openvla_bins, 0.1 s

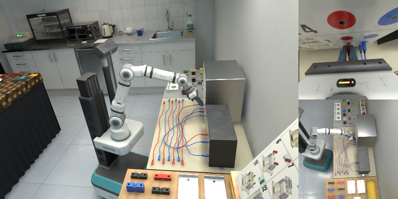R 364 28 1505, 64 71 29, -17 50 -85, 11. Base. Camera 909, -11 -87 -49

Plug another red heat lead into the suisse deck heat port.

130 128 128 128 128 128 1 128 128 128
